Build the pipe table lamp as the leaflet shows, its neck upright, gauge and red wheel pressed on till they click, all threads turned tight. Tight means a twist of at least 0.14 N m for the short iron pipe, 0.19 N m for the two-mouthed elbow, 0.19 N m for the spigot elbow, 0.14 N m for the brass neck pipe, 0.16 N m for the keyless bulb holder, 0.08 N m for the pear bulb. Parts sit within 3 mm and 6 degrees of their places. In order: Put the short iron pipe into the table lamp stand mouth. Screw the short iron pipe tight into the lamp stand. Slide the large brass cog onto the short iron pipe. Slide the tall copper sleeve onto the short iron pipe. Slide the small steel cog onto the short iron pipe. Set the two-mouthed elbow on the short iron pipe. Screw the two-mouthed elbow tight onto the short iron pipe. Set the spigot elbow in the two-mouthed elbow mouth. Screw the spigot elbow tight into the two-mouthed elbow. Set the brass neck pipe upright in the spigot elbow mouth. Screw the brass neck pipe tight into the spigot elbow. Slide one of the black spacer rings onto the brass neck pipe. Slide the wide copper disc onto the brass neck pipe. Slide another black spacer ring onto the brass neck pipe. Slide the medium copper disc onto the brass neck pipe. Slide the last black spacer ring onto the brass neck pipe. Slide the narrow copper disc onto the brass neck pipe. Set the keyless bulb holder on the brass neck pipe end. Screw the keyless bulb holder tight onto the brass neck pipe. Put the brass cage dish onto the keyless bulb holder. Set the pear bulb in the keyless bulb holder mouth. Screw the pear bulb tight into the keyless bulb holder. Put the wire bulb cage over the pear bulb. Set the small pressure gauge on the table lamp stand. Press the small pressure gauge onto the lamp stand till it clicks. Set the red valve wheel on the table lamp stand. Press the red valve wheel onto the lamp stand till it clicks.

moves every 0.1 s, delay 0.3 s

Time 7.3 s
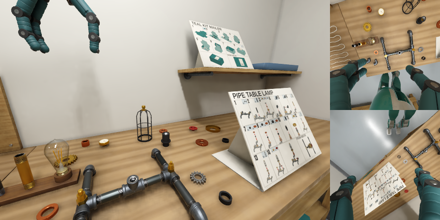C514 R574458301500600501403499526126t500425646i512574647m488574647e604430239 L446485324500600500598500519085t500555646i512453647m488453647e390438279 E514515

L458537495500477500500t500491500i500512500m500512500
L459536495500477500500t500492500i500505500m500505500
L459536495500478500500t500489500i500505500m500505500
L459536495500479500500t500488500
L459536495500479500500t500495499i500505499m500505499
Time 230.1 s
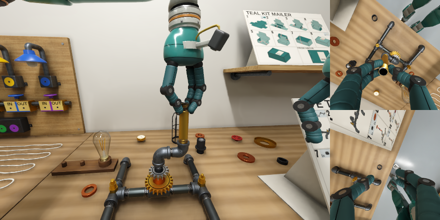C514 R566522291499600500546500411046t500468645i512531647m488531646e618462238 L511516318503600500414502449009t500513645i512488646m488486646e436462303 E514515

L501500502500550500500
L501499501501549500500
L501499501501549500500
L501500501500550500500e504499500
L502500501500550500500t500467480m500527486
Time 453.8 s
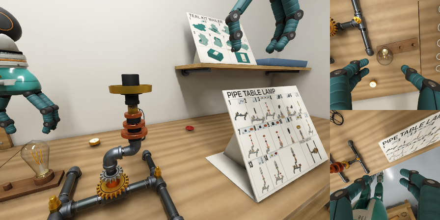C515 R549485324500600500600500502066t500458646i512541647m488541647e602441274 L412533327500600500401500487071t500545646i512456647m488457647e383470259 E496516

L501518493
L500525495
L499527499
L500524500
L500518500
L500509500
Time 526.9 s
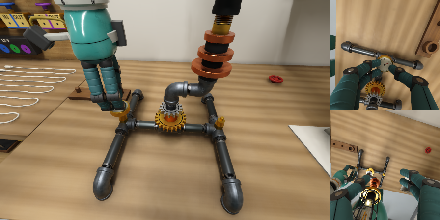C543 R528475335500600500598500522066t500458646i512541647m488541647e590431296 L475542303500600500487500599015t500516644i512484646m488484646e417452268 E484544

L500504500
L500507500
L500508500
L500510500m500498500
L500513500
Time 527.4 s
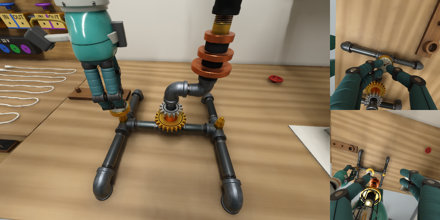C543 R528475335500600500598500522066t500458646i512541647m488541647e590431296 L475542302500600500487500599009t500513644i512487646m488488646e417453268 E484544

L499516500t500502501i500498501m500497501e502506503
hold
Lt500499500i500501500m500501500
L500515499t500494498i500506499m500505499
Lt500487495i500511497m500510497
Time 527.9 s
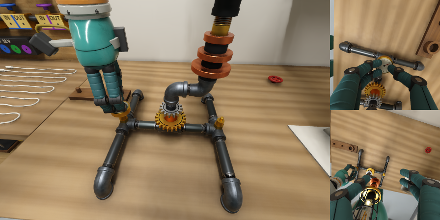C543 R528475335500600500597500522066t500458646i512541647m488541647e590432296 L475544303500600500487500599012t500514644i512485645m488486645e417453269 E484544

Lt500480491i500516494m500516494
Li500516495m500515495
L499510505t500494498i500509499m500508499
L498502506t500516507i500491506m500490506
L498496506t500519507i500485507m500484507
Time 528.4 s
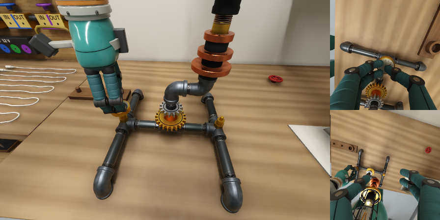C543 R528475335500600500598500522066t500458646i512541647m488541647e590431297 L476544302500600499488501599000t500503640i512491642m488491642e417453270 E484544

L499497504t500525505i500474505m500473505
L499499500500500500500t500524502i500471502m500470502
Lt500515500i500473500m500474500
L500501499t500506500i500488499m500490499
Li500504499m500505499
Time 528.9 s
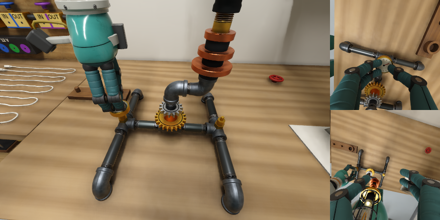C543 R528475335500600500598500522066t500458646i512541647m488541647e590431296 L475542303500600500487500599019t500518645i512482647m488482647e417452269 E484544

Lt500499500i500510500m500510500
Lm500508500
hold
hold
L500502500
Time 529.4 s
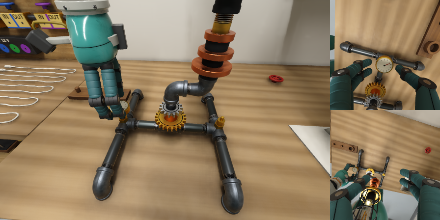C543 R528475335500600500598500522066t500458646i512541647m488541647e590431296 L475543302500600500487500599050t500532646i512465647m488465647e417452269 E484544

L500509500
L500515500
L500512500
hold
hold
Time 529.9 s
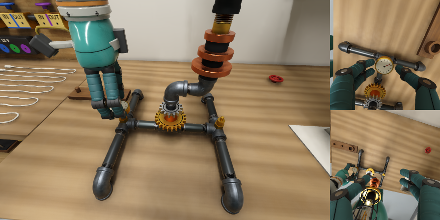C543 R528475335500600500598500522066t500458646i512541647m488541647e590431296 L475545302500600500487500599045t500532645i512469647m488469647e417453269 E484544

Lt500496500i500505500m500505500
Lt500495500i500506500
Lt500495500i500506500m500506500
Lt500495500i500501500m500501500
Lt500492498i500507498m500507498
Lt500483494i500514496m500513496
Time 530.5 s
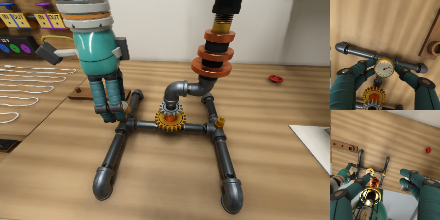C543 R528475335500600500598500522066t500458646i512541647m488541647e590431296 L475547302500600500487500599040t500529645i512472647m488472647e417455269 E484544

Lt500476490i500520493m500519493
Lt500477491m500519494
Lt500477491i500520493m500519494
L500498500i500520494
L500497500
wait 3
R500499499e500503501
R500497499e500510504
Re499516506
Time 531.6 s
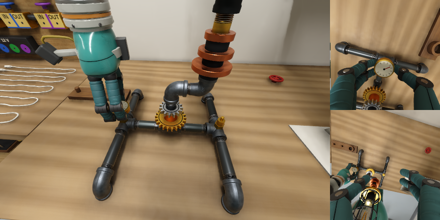C543 R528475335500600500598500522066t500458646i512541647m488541647e590431296 L475547302500600499487500599035t500526645i512474647m488474646e417455269 E484544

R500500500500500500500e499518507
Re498518507
Re497520507
Re496519506
hold
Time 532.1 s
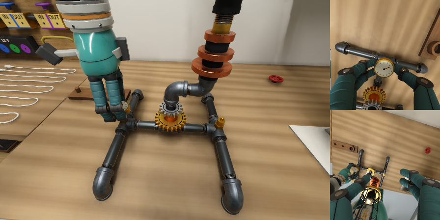C543 R528474335499600500598501522066t500458646i512541647m488541647e590436298 L475547302500600500487500599035t500526645i512474647m488474646e417455269 E484544

hold
hold
R506510501501507500500 L500499500
R513522504501515499500e517500494 L500500500t500483494i500516496m500514496
R521534507500526499500e523497490 Lt500494498i500505499m500505499
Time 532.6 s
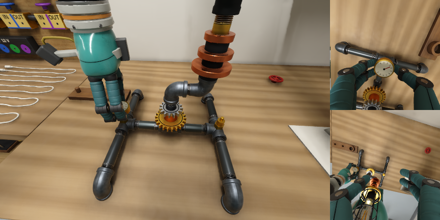C543 R528474335499600500598501522066t500458646i512541647m488541647e589444301 L475547302500600500487500599035t500526645i512474647m488474646e417455269 E484544

R526541508501535500500e526504490 L500498500t500501500i500499500m500499500
R529546509502543500500e526512490 L500488500t500502500i500498500m500498500
R529548509502549499500 L500478499t500503500i500497500m500497500
R528544508503551500500 L500474499500499500500t500504500i500496500m500496500
R526544508503551500500 L499481498499498500500t500507500i500493500m500493500
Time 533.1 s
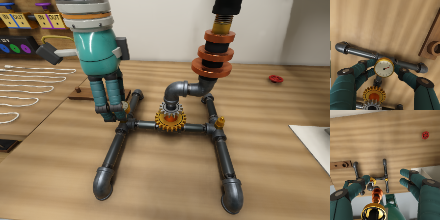C543 R538490338501600502598499478066t500458646i512541647m488541647e597444297 L475547302500600499487501599038t500527645i512472647m488472647e417455269 E484544

R526541508503552500500 L500488500t500506500i500495500
R525538508504551500500 Lt500505500
R525537507504551501500 L500500500
R524536506505551501500
R525536507505551501500
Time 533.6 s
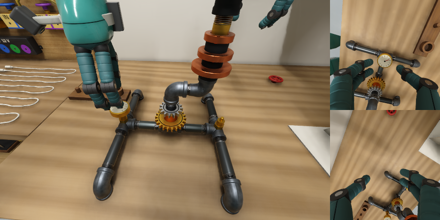C543 R553514342504600504538502408066t500458646i512541647m488541647e608453293 L475537302500600499486501599052t500534645i512466647m488466647e416450268 E484544

R525536507505551502500
R525536506506552502500
R525535506506552502500
R527535507506551502500
R530535507506550503500
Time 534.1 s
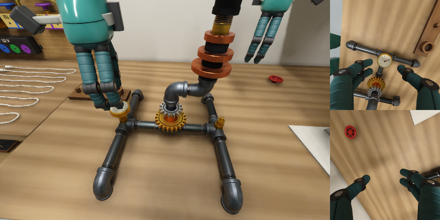C543 R567534346507600507446510416066t500458646i512541647m488541647e613460290 L475537302500600499486501599054t500536645i512465647m488465647e416450268 E484544

R534533509507551503500
R538529512508551503500
R543521515508550503500
R548513518508548504500e505505496
R549504520507544504500e503501498 Le501496500
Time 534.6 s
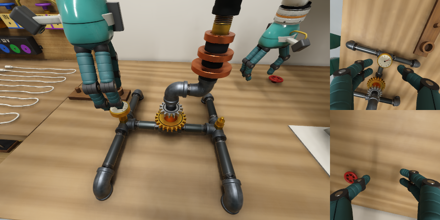C543 R584553350511599510401511497066t500458646i512541647m488541647e617468287 L475537302500600499486501599054t500536645i512465647m488465647e416450268 E484544

R545497519506536503500
R535494515505526502500
R524497510503516501500
R512498506501507500500
hold
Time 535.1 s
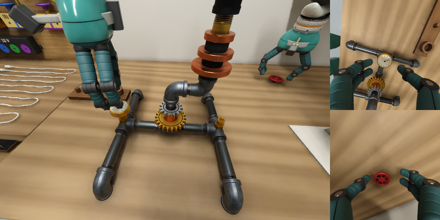C543 R609556359514598513428501570066t500458646i512541647m488541647e619471285 L475536302500600499486501599054t500536645i512465647m488465647e416448268 E484544

R499500500500500500500
hold
R500501500
R499507500
R498515500
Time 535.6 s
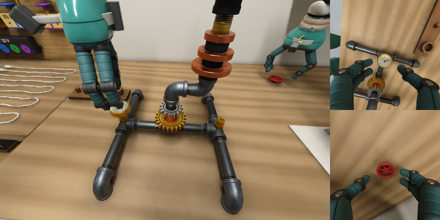C543 R613556361514598513436499577066t500458646i512541647m488541647e618472285 L475537302500600499486501599054t500536645i512465647m488465647e416449268 E484544

R498516500
R499513501
R500510500
R500508500
R500505500
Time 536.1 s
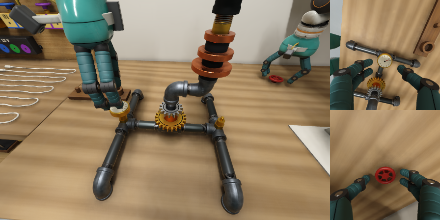C543 R612561361514598513436499577066t500458646i512541647m488541647e617474286 L475537302500600499486501599054t500536645i512465647m488465647e416449268 E484544

hold
hold
R500499500
R501496500t500504500i500496501m500496500
R500496500t500505500i500495500m500495500
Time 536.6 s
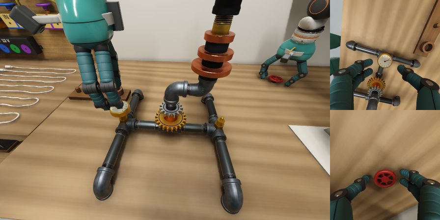C543 R612564361514598513436499577065t500458646i512540646m488541647e616476287 L475537302500600499486501599054t500536645i512465647m488465647e416449268 E484544

Rt500505500i500495500m500495500
Rt500505500i500495500m500495500
Rt500505500i500495500m500495500
Rt500505500i500495500m500495500
Rt500505500i500495500m500495500
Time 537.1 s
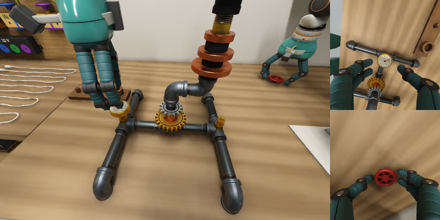C543 R613562361514598513436499577056t500463646i512536647m488536647e617476286 L475536302500600499486501599054t500536645i512465647m488465647e416449268 E484544

Rt500506500i500495500m500495500
Rt500506500i500495500m500495500
Rt500500499i500495500m500500499
Rt500505498i500497499m500496499
Rt500512497i500493498m500491498
Rt500518495i500489497m500487497
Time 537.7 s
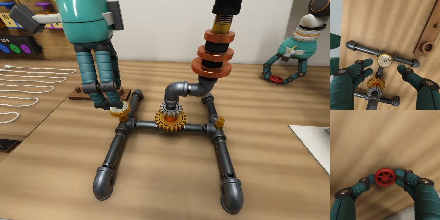C543 R613562361514598513436499577043t500469646i512529647m488531647e617476286 L475536302500600499486501599054t500536645i512465647m488465647e416449268 E484544

Rt500518495i500488497m500487497
Ri500487497m500486497
hold
hold
hold
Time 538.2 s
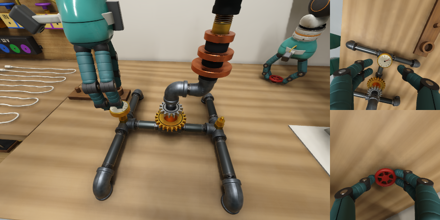C543 R612562361514598513436499577041t500471645i512528647m488530646e617476286 L475537302500600499486501599054t500536645i512465647m488465647e416449268 E484544

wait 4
R500501499
R501502498
R501502499
hold
hold
R500496499
R499490498
R495487496
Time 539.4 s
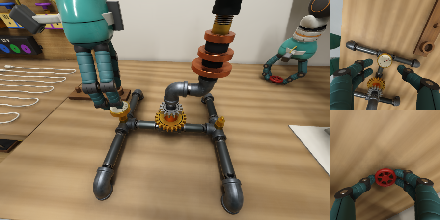C543 R613563361514598513436499577041t500471645i512528646m488530646e617476286 L475537302500600499486501599054t500536645i512465647m488465647e416449268 E484544

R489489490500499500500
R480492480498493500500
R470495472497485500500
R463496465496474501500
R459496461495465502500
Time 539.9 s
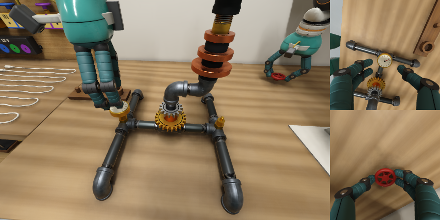C543 R610558359514598513435499576041t500471645i512528647m488530646e619472284 L475536302500600499486501599054t500536645i512465647m488465647e416449268 E484544

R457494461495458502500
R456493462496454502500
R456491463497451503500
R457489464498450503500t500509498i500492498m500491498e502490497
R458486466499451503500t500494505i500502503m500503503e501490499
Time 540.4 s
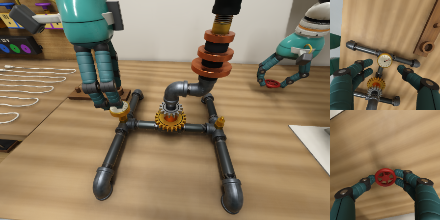C543 R590556340506599512406502533039t500472645i512527646m488529646e625466278 L475536302500600499486501599054t500536645i512465647m488465647e416449268 E484544

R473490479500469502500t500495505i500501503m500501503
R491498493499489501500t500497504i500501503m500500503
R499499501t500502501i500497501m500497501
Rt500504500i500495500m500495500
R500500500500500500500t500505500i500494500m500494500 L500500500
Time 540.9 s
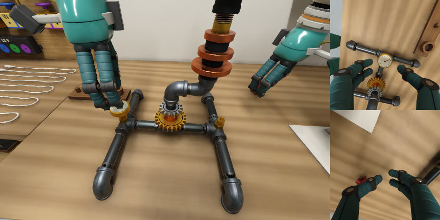C543 R568550323494599509412499453016t500484644i512517646m488518646e627462277 L475537302500600499486501599054t500536645i512465647m488465647e416449268 E484544

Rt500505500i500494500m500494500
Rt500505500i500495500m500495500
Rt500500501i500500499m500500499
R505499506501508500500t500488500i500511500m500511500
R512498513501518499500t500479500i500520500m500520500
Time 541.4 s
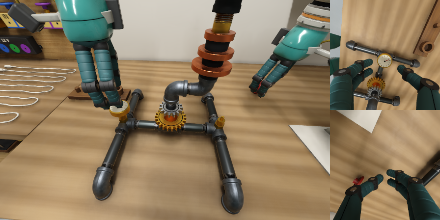C543 R568549323493599509413498451005t500489645i512511647m488511647e627462277 L475536302500600499486501599054t500536645i512465647m488465647e416448268 E484544

R518498520502526499500t500474499i500526500m500525500
R521499524503531499500t500478500i500523500m500522500
R524500526503535499500
R524500526504535499500
R520499522504530500500m500503500
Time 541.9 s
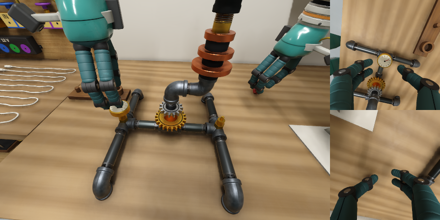C543 R573549328496599512404500473037t500472646i512526647m488526647e627462276 L475536302500600499486501599054t500536645i512465647m488465647e416448268 E484544

R516499518504524500500
R510500511502514500500
R504500504501505500500
hold
hold
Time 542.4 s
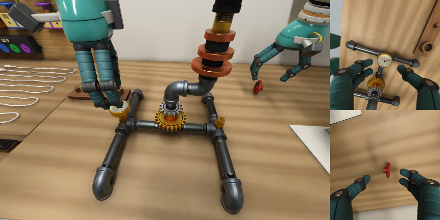C543 R584548341505598518405500530065t500458646i512540647m488540647e626463278 L475536302500600499486501599054t500536645i512465647m488465647e416448268 E484544

hold
hold
hold
R500498500
hold
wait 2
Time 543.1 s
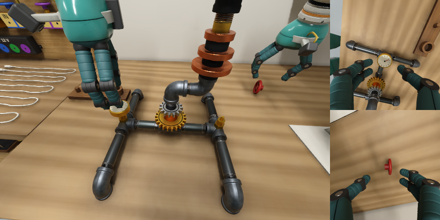C543 R585548342506598518406500534065t500458646i512541647m488540647e626463278 L475536302500600499486501599054t500536645i512465647m488465647e416448268 E484544

R501508499
R502516498
R503518497
R504514497
R506508496
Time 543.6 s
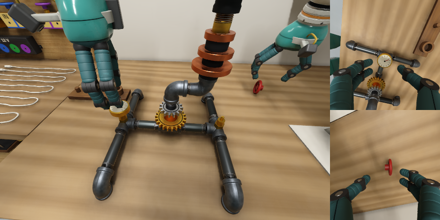C543 R586550341506598518406500534065t500458646i512541647m488540647e626464278 L475536302500600499486501599054t500536645i512465647m488465647e416448268 E484544

R508503497
R509500497e503493496
R508500497
R505499498
hold
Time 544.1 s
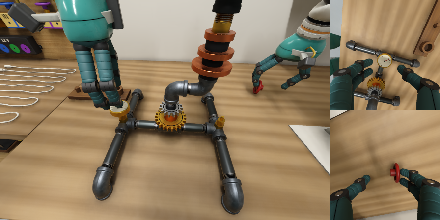C543 R589555340506598518406500534065t500458646i512541647m488540647e627466277 L475536302500600499486501599054t500536645i512465647m488465647e416448268 E484544

R500500500
hold
hold
hold
hold
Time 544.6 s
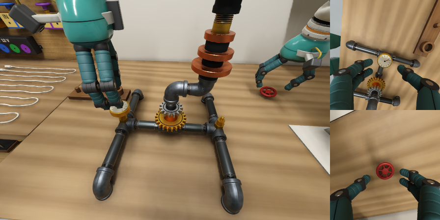C543 R591555339506598518406500534065t500458646i512541647m488540647e628464276 L475536302500600499486501599054t500536645i512465647m488465647e416448268 E484544

hold
hold
hold
hold
hold
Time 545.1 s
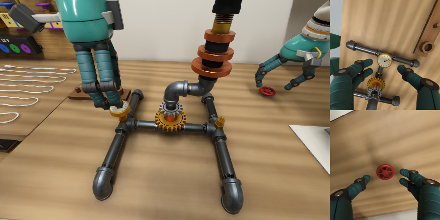C543 R591555339506598518406500534065t500458646i512541647m488540647e628464276 L475536302500600499486501599054t500536645i512465647m488465647e416448268 E484544

hold
R501508503499500499500
R502515505
R502517503
R501514501
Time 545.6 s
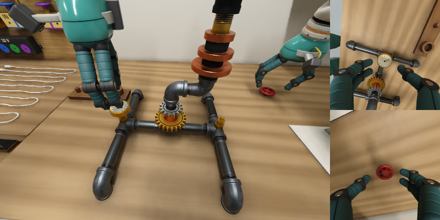C543 R591556339506598518406500534065t500458646i512541647m488540647e628464276 L475536302500600499486501599054t500536645i512465647m488465647e416448268 E484544

R500511500
R500508500
R500505500
hold
hold
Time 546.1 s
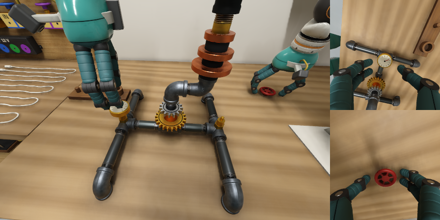C543 R591563340507598517406501534065t500458646i512540647m488540647e626469278 L475536302500600499486501599054t500536645i512465647m488465647e416448268 E484544

Ri500502501
R501502500
R501500500
R500497500
R500497500
hold
Ri500499500
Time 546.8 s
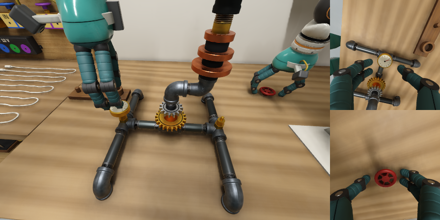C543 R591563340506598517406500534065t500458646i512541647m488540647e626469278 L475536302500600499486501599054t500536645i512465647m488465647e416449268 E484544

Rt500504500i500496500m500496500
Rt500505500i500495500m500495500
Ri500495500m500495500
Rt500505500i500495500m500495500
Rt500505500i500495500m500495500
Rt500505500i500495500m500495500
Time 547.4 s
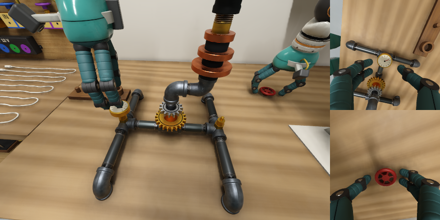C543 R591562340507598517406501534060t500461646i512539647m488538647e626469278 L475536302500600499486501599054t500536645i512465647m488465647e416448268 E484544

Rt500506500i500494500m500495500
Rt500506500i500494500m500494500
Rt500503500i500494500m500498500
Rt500500499i500498499m500500499
Rt500505498i500497499m500496499
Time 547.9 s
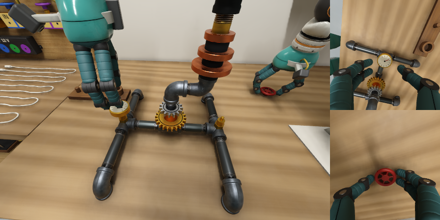C543 R591562340507598517406501534046t500468646i512532647m488531647e626469278 L475536302500600499486501599054t500536645i512465647m488465647e416448268 E484544

R500500500t500510497i500495498m500493498
Rt500513497i500492498m500491498
hold
Rt500511498
hold
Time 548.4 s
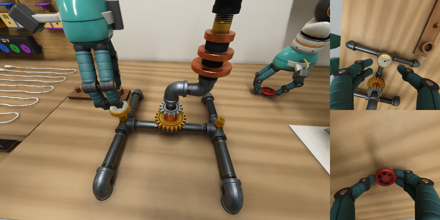C543 R591562340507598517406501534042t500470645i512529646m488530646e626469278 L475536302500600499486501599054t500536645i512465647m488465647e416448268 E484544

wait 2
R500497500
R500493500
R500490500
R500490499
hold
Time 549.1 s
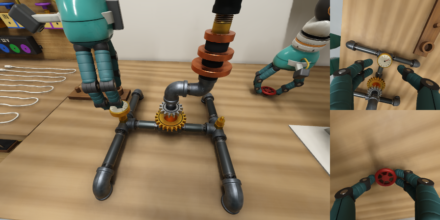C543 R591562340507598517406501534042t500470645i512529646m488530646e626468278 L475536302500600499486501599054t500536645i512465647m488465647e416448268 E484544

R500498500
hold
hold
R491495495499495500500
R481490489498487499500
R471484482497475499500
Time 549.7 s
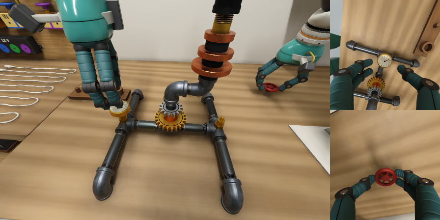C543 R591558340507598517406501534042t500470645i512529646m488530646e627466277 L475536302500600499486501599054t500536645i512465647m488465647e416448268 E484544

R464479477495465499500
R460478475495458499500
R458479474495453499500e495491506
R460483474496450500500e494493507
R461485473496449501500e493497508
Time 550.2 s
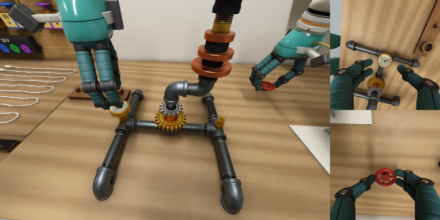C543 R577550332502599514400503492042t500470645i512529646m488530646e627464277 L475536302500600499486501599054t500536645i512465647m488465647e416448268 E484544

R462488471498450502500e492500508
R461491470499450503500e492501509
R459492468500450504500
R460493467500453505500
R464493470501461505500
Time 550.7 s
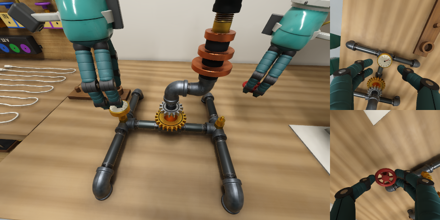C543 R555542316492600506447500415042t500471645i512529646m488530646e623461281 L475536302500600499486501599054t500536645i512465647m488465647e416448268 E484544

R469496475501470504500
R476499481501480503500
R484502487501488502500
R492502493500494501500
hold
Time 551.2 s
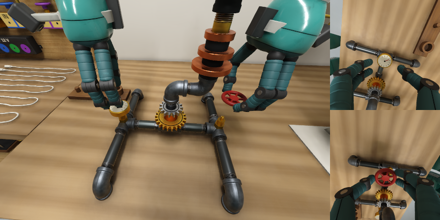C543 R535539301483599498518501402042t500471645i512529646m488530646e617464287 L475536302500600499486501599054t500536645i512465647m488465647e416448268 E484544

R500500500
hold
R500501500
R501505500
R501509499
R501510499
